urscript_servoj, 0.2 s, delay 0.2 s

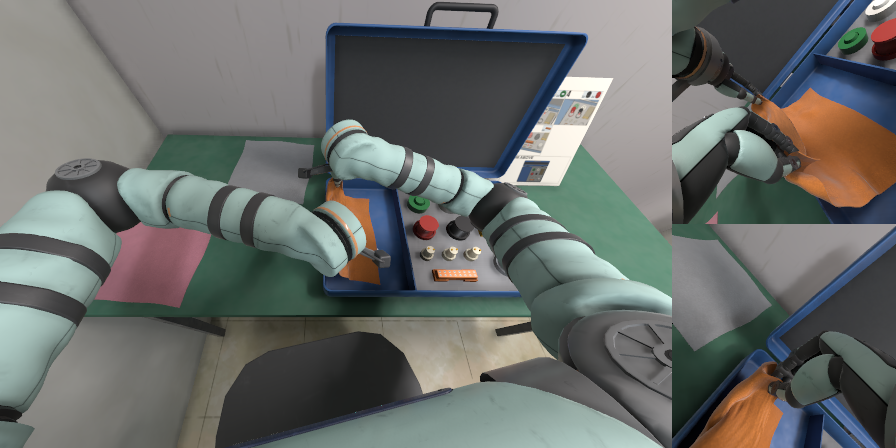R joints 62 38 -47 111 75 -127 120, 527 -110 907, 0 0 -100, 98 -20 0, 0, tips 13 33 103, 17 44 105, 4 43 104. L joints 89 21 -79 120 83 -118 140, 370 -78 907, 0 0 -100, -97 25 0, 0, tips 14 -34 103, 19 -45 105, 4 -43 103. Torso joints 216. Base. Head -12 49. Camera 150 -17 1324, 52 -13 -85, -20 -98 3
servoj([1.0755, 0.6704, -0.8247, 1.9441, 1.3096, -2.2089, 2.0920]) # right
rq_move(255) # right
set_thumb([0.013, 0.033, 0.103]) # right
set_index([0.017, 0.044, 0.105]) # right
set_middle([0.004, 0.043, 0.104]) # right
servoj([1.5564, 0.3724, -1.3714, 2.0990, 1.4459, -2.0668, 2.4483]) # left
rq_move(255) # left
set_thumb([0.014, -0.034, 0.103]) # left
set_index([0.019, -0.045, 0.105]) # left
set_middle([0.004, -0.043, 0.103]) # left
set_torso([0.216])
set_base([0.000, 0.000, 0.0000])
set_head([-0.2017, 0.8511])

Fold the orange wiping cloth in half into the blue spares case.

servoj([1.0986, 0.6175, -0.8485, 1.9001, 1.2917, -2.2149, 2.1086]) # right
set_thumb([0.014, 0.046, 0.098]) # right
set_index([0.017, 0.035, 0.101]) # right
set_middle([0.004, 0.041, 0.103]) # right
servoj([1.5301, 0.4336, -1.3752, 2.1465, 1.4223, -2.0513, 2.4268]) # left
set_thumb([0.015, -0.045, 0.099]) # left
set_index([0.017, -0.036, 0.101]) # left
set_middle([0.004, -0.042, 0.102]) # left
set_base([0.000, 0.000, 0.0001])
